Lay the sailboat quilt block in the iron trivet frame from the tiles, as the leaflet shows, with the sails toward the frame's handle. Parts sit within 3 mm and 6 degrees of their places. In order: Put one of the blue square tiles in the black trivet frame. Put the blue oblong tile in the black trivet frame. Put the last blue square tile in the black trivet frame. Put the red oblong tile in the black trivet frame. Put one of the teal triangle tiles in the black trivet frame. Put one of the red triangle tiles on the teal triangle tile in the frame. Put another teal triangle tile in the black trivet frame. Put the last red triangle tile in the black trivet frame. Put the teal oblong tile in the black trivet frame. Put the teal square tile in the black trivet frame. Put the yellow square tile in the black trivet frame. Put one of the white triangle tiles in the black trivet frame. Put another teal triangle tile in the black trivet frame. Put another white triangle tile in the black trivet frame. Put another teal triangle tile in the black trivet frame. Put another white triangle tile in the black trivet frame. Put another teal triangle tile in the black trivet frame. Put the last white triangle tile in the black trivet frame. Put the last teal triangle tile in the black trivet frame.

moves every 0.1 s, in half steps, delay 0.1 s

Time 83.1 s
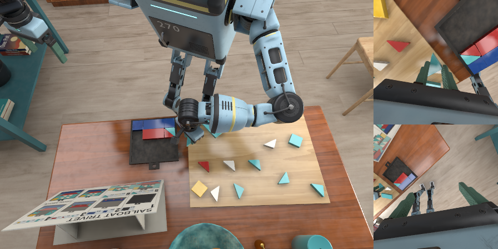C563 R386628381500600500409500540110e359598449 L494710344500600500435500576030e574655346

L395500522500492502500e396510492
L397498522500492502500
L397498522498492502500
L397500524498492502500
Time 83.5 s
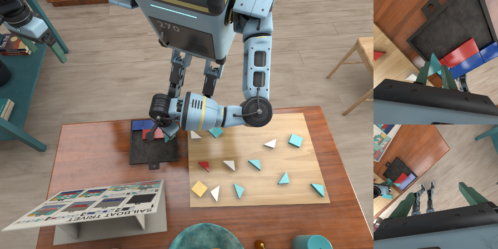C563 R387628381500600500409500540110e359598449 L471710349500600500430500572030e551658344

L397500524500492500500
L399502521500494500500
L407506520500494502500
L419510519500494502500e424490528
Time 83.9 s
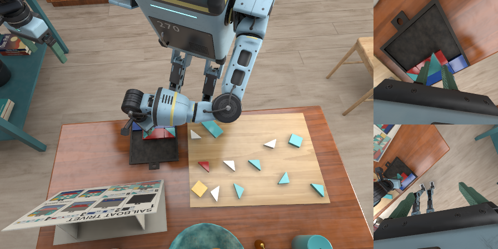C563 R386628381500600500409500540110e359598449 L448710354501600500427500568030e527659349

L438518513
L457526507
L479526504
L494520501
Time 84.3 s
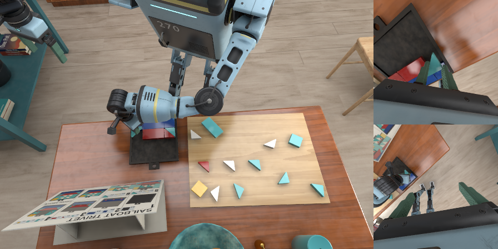C563 R386628381500600500409500540110e359598449 L436715357500600500425500566030e513658355

L500512500
L500504500500498500500
hold
hold
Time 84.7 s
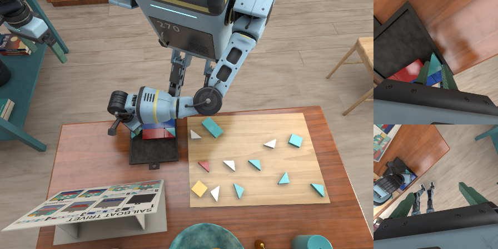C563 R387628381500600500409500540110e359598449 L436717357500600500424500566030e513659356

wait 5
L500504498
L498508496498500500500
L498512498
L500514500
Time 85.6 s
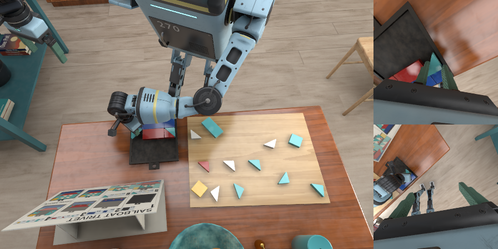C563 R387628381500600500409500540110e359598449 L436718356500600499424500566030e512659356

L500514502
L500510502
L498508502
L498506500
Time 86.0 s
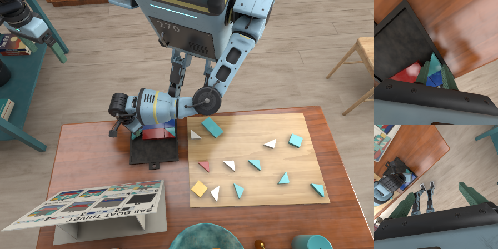C563 R386628381500600500409500540110e359598449 L436721356500600499424500566030e512660357

hold
hold
L500500502
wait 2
L500500500
L500500500500500500512
hold
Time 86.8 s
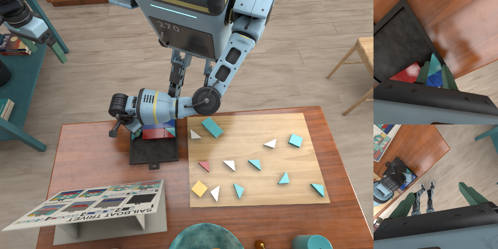C563 R386628381500600500409500540110e359598449 L435722357500600499424500566030e512661358

hold
hold
hold
hold
L502484498500498500500
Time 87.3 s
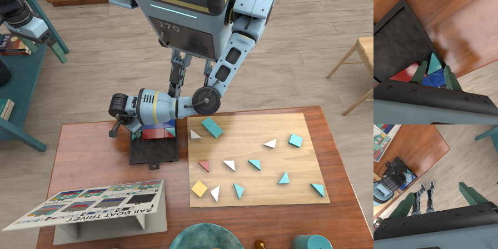C563 R386628381500600500409500540110e359598449 L435722357500600499424500566042e512661358

L508468497500494500500
L521458490500484500500
L536458482500474500500
L554466472500466500500
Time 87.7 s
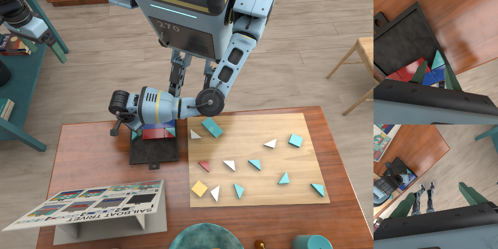C563 R386628381500600500409500540110e359598449 L439714355500600499419500559042e514659355

L568478468500464500500e566502469
L572488466500464500500e572504472
L575496464500462500500e573508480
L574500466502462500500e574510486
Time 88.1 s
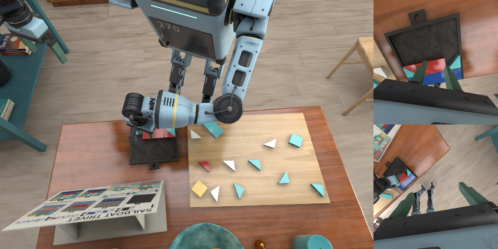C563 R387628381500600500409500540110e359598449 L454710348500600499406500534042e528660349

L575500464502464500500
L575502464500464500500
L575502464500464500500
L575500464500464500500
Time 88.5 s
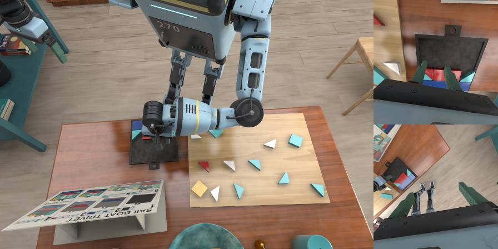C563 R386628381500600500409500540110e359598449 L470710340499600500400499506042e545662347

L574500466500462500500
L574500466500462500500e566494500
L574502466500464498500
L575500464500464500500
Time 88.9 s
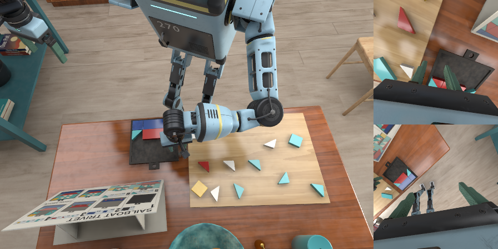C563 R386628381500600500409500540110e359598449 L487710332500600499403499477042e560662347

L575500464500464500500
L572504466500464500500
L566506469500462500500
L558512472500462500500
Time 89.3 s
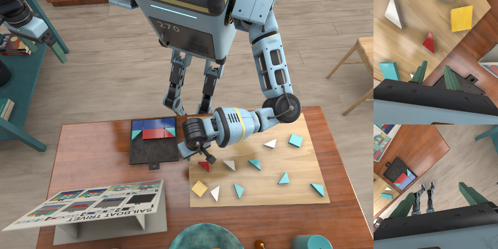C563 R387628381500600499409500540110e359598449 L503711325500600499413499451042e574661349

L549516477500464500500
L536522484500470500500
L521524488500476500500
L511522493500484500500e506500503
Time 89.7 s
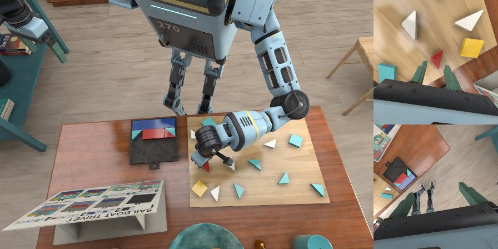C563 R387628381500600500409500540110e359598449 L513714320500600500428499430042e582661352

L502518498
L500510500
hold
hold
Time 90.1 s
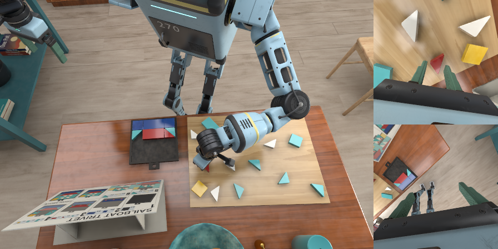C563 R386628381500600500409500540110e359598449 L514718320500600500432500427042e583662353

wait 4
L498510502
L498518502500500498500
L498520502
L498518502
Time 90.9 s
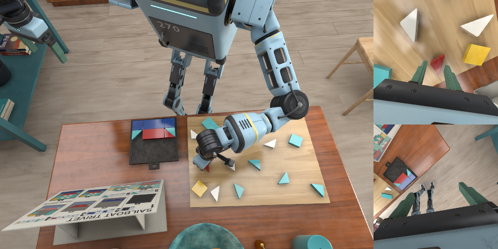C563 R387628381500600500409500540110e359598449 L513720320500600500432500427042e582663353

L500514500
L502508500
hold
L500500500
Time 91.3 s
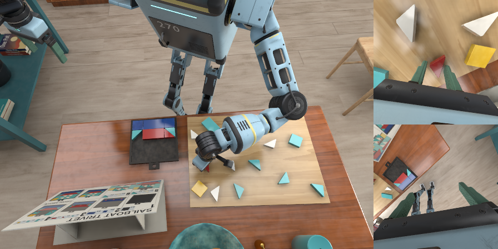C563 R387628381500600500409500540110e359598449 L513723320500600500431500427042e582664354

hold
hold
L500500500500500500484
hold
hold
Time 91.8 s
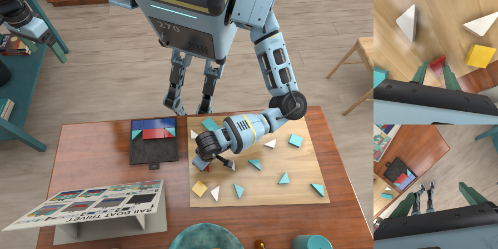C563 R386628381500600500409500540110e359598449 L513723320500600500431500427033e582664354

hold
hold
L500500500500500500495
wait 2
L498484500
L494466503500502500500
L481456508500510500500
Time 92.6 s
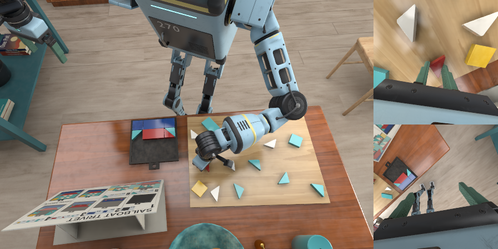C563 R387628381500600500409500540110e359598449 L513721320500600500431500427030e582664354

L468456512502518500500
L451464521502528500500
L437472525500536500500
L432484528500538500500
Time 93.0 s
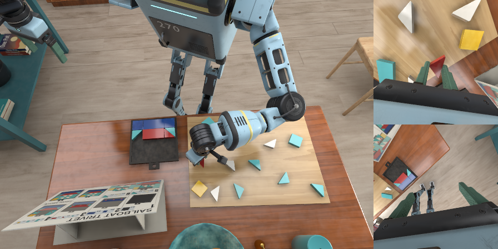C563 R387628381500600500409500540110e359598449 L506712323500600500422500437030e577662351

L432494530500538500500
L430498530500538500500e441498487
L430500530500538500500
L428500528500538500500
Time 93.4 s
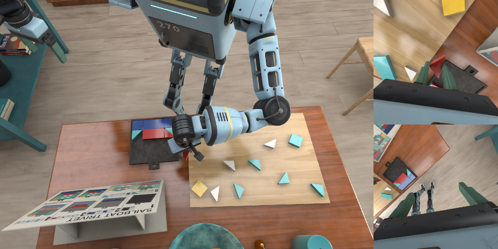C563 R387628381500600500409500540110e359598449 L491710330501600500407501463030e565662348

L430500530500538500500
L430498528500538500500
L430500530500538500500
L430498530500538502500
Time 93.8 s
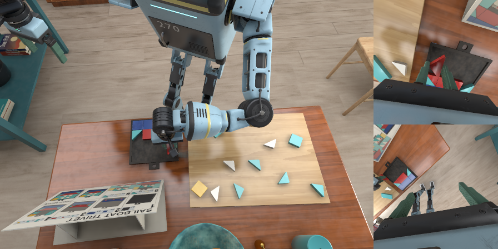C563 R386628381500600500409500540110e359598449 L475710336501600500400501492030e550662347

L430500530502538502500
L430500528500536500500e433486504
L430500530500536500500
L434502529500538500500
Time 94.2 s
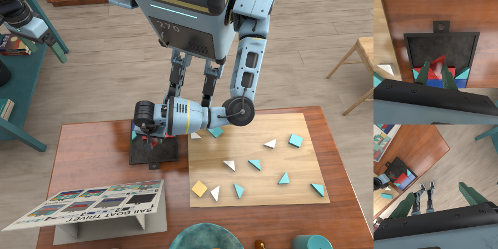C563 R387628381500600500409500540110e359598449 L459710343500600500402500521030e535661348

L441506525500538500500
L449512522500538500500
L458516517500538500500
L468520512500534502500
